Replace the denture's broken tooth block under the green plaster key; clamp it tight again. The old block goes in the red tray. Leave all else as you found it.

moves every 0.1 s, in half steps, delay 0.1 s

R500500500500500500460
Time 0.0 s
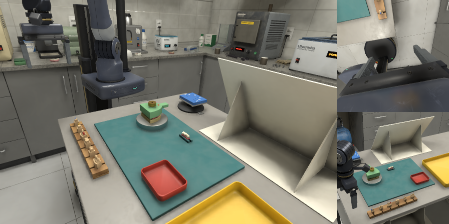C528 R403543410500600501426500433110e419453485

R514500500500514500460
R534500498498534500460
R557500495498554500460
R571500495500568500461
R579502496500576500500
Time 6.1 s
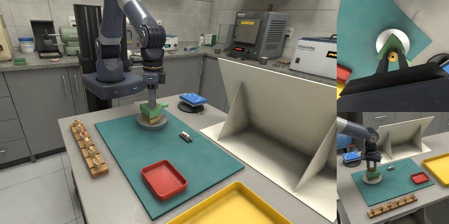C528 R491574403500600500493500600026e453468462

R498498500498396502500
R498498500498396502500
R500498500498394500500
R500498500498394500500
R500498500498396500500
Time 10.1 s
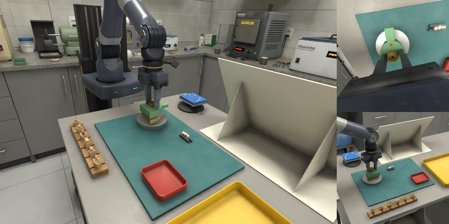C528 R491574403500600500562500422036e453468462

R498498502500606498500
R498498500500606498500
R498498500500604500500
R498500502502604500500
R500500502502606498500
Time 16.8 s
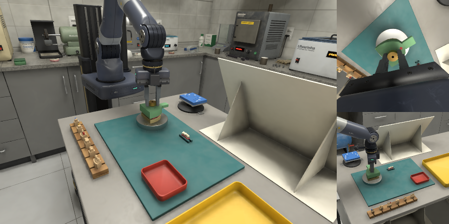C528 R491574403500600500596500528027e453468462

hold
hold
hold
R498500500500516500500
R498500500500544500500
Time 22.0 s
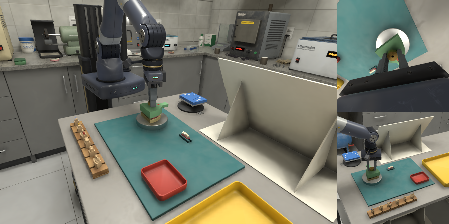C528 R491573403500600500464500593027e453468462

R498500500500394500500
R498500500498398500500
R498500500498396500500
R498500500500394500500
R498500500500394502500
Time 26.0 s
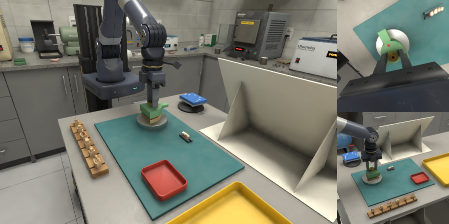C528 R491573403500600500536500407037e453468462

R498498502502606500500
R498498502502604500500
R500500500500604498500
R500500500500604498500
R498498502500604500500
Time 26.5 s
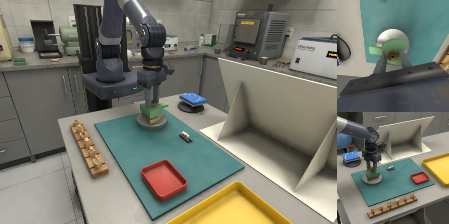C528 R491573403500600500441500419037e453468462

R498498502500604500500
R500500502500606500500
R498500500500606498500
R498498500500606498500
R498498502500606500500
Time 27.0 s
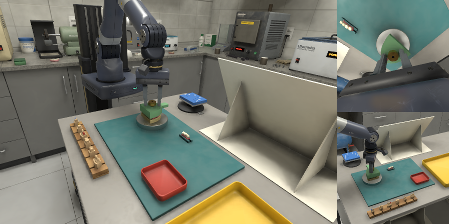C528 R491573403500600500400500505037e453468462

R500498502500604500500
R500500502500606498500
R498498500500606498500
R498498500500606500500
R498498502500604500500
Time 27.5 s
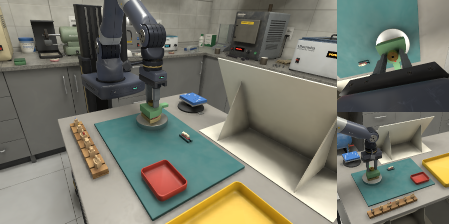C528 R491573403500600500450500587037e453468462

R498500502500602498500
R498498500500606498500
R500498500500598500500
R500500502500582500500
R498500502500556500500
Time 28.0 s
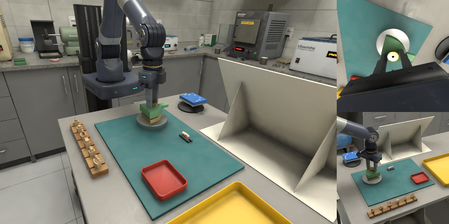C528 R491573403500600500544500590037e453468462

R498498502500524500500
hold
hold
R498498500500500500484
hold
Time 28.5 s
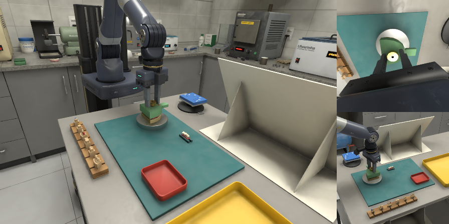C528 R491573403500600500565500576037e453468462

hold
hold
R498500502500484500500
R498500502500456500500
R498500502500430500500
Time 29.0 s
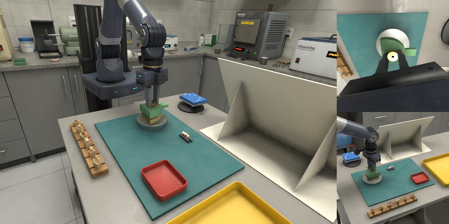C528 R491573403500600500562500579027e453468462

R498500502500410500500
R498500502500398500500
R498500502500396500500
R498500502500394500500
R498500500498396500500
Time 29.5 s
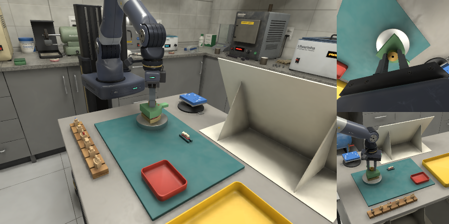C528 R491573403500600500482500598027e453468462

R498500500498396500500
R498500500498396502500
R498500500498394502500
R498500500500394500500
R500500500500398500500
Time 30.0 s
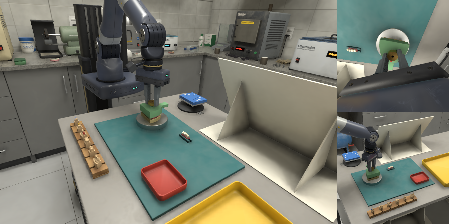C528 R491573403500600500407500538027e453468462

R500500500500396502500
R500500500498394500500
R498500500498394500500
R498500500500396502500
R500500500500396502500
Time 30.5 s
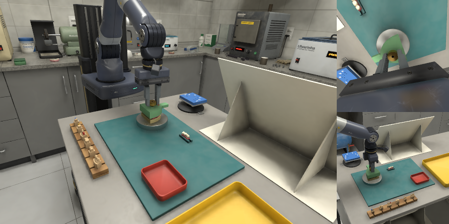C528 R491573403500600500418500443027e453468462

R500500500498394500500
R500500500498394500500
R500500500498396500500
R500500500498394500500
R500500500498394502500
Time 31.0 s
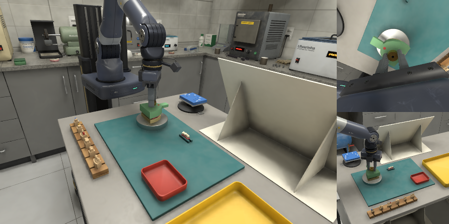C528 R491573403500600500502500400027e453468462

R500500500498396500500
R500500502498396500500
R500500502498394500500
R500500502500396500500
R500500502500394500500
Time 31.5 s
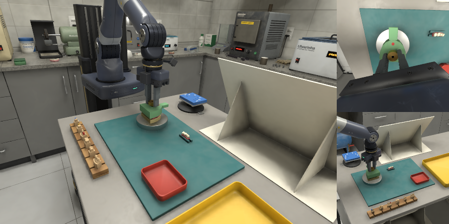C528 R491573403500600500585500448027e453468462

R500500502500404500500
R500500502500418500500
R498500502500442500500
R498500502500474500500
hold
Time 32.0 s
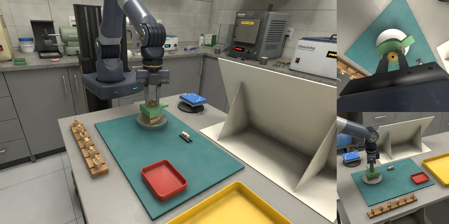C528 R491573403500600500597500525027e453468462

hold
R500500502500500500510
R500500502500500500509
hold
R498498500
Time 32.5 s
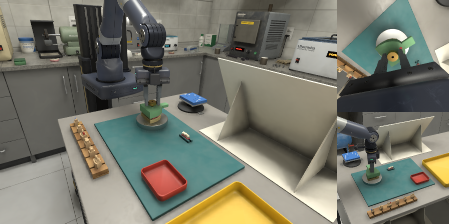C528 R491573403500600500596500528036e453468462

R498498500500506500500
R498498500500530500500
R498498500500556500500
R498498502500580500500
R498500502500598500500
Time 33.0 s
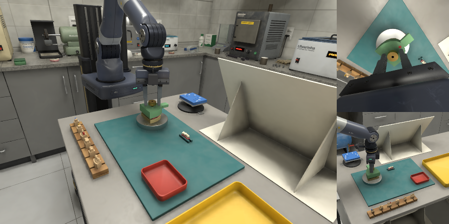C528 R491573403500600500600500506036e453468462

R500500500500606500500
R500498500500606498500
R498498502500604498500
R498498502500604500500
R498498500500604500500
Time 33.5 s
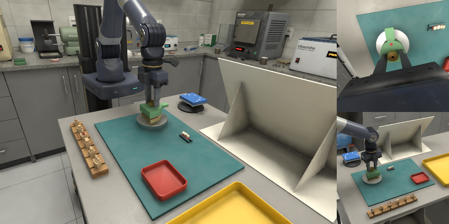C528 R491573403500600500562500421036e453468462

R500500500500606500500
R498500502500608498500
R498498502500604498500
R498498502500604500500
R500498500500606500500
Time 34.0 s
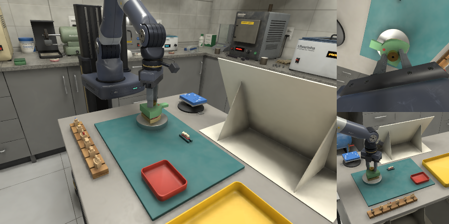C528 R491573403500600500468500405036e453468462

R500498500500606498500
R498498502500606498500
R498500502502604498500
R498500502500606498500
R498498500500604500500
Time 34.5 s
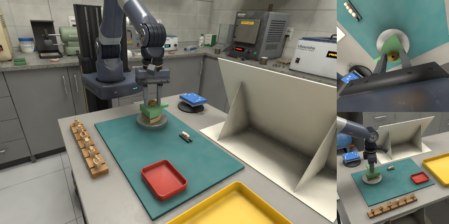C528 R491573403500600500403500476036e453468462

R500498502500604500500
R500500500500604498500
R498500500500604498500
R498498502500606500500
R498498502500606500500
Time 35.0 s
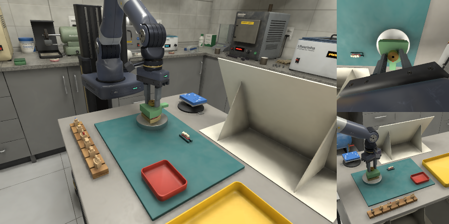C528 R491573403500600500426500568036e453468462

R498498502500604498500
R498498500500606498500
R500498500500604498500
R500500502500600500500
R498500502500588500500
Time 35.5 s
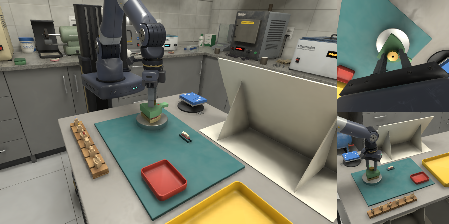C528 R491573403500600500518500598036e453468462

R498498500500572500500
R498498500500542500500
hold
hold
R498498502500498500485
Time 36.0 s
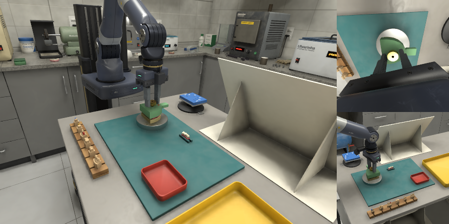C528 R491573403500600500565500576036e453468462

hold
hold
hold
R500500500500496500500
R500500500500474500500
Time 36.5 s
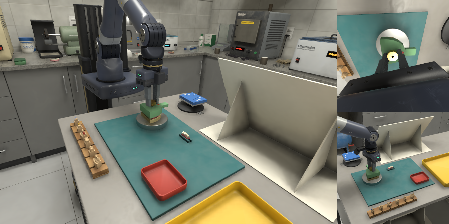C528 R491573403500600500565500576027e453468462

R500500500500448500500
R500500500500426500500
R500500500500412500500
R500500500500406500500
R500500502500404500500
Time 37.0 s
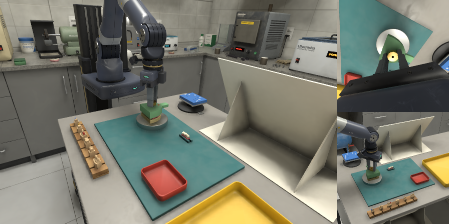C528 R491573403500600500517500599027e453468462

R500500502500404500500
R500500502500404500500
R500500502500404500500
R500500500500404500500
R500500500498404500500
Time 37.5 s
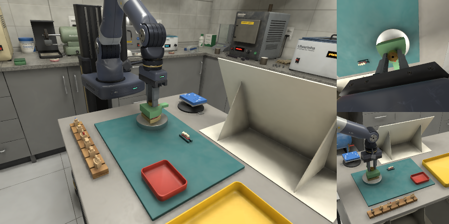C528 R491573403500600500432500574027e453468462

R500500502498404500500
R500500502500404500500
R500500502500406500500
R498498502500402500500
R498498500500408502500
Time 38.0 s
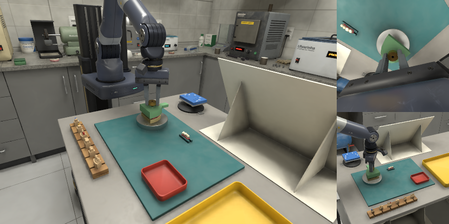C528 R491573403500600500400500491027e453468462

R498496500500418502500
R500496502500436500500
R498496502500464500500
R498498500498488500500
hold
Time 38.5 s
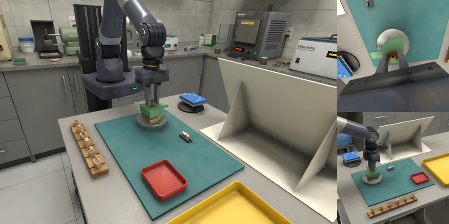C528 R491573403500600500427500432027e453468462

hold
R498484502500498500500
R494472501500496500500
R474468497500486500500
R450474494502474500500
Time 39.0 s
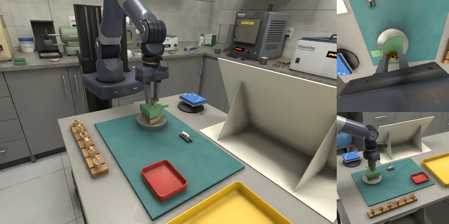C528 R491570403500600499428499430027e452467464

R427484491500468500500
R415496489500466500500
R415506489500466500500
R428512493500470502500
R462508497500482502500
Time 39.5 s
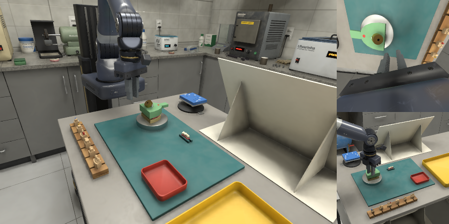C528 R472567401501600500452500412021e443463465

hold
hold
R516500502504482484525
R532500502506464470500
R538498501503454462500
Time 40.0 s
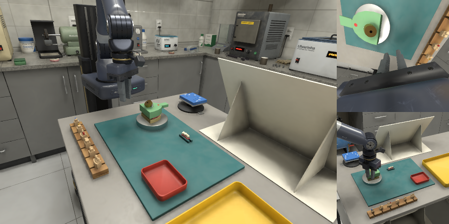C528 R469568400505600501464503407023e441463465

R544498503501452458500
R544498503499452456500
R544498501496452453500
R538496503491458457500
R532496502490468465500
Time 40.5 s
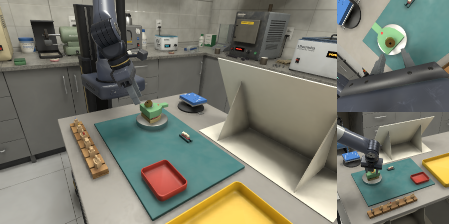C528 R481568401540591512511508401046e438465459

R518496502495482479500
hold
hold
R500500502500500500500
hold
hold
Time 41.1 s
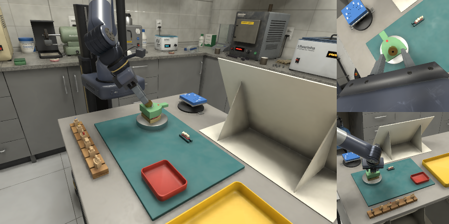C528 R485568401553583515527500404046e437467456

hold
R500500502
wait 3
R506510503500500500494
R514520504
R515522506
R513518506
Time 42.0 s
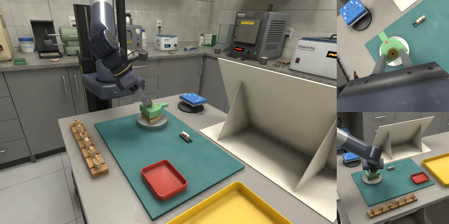C528 R487571401553583515527500404040e438468455

R508512503
hold
hold
R500498502500500500460
hold
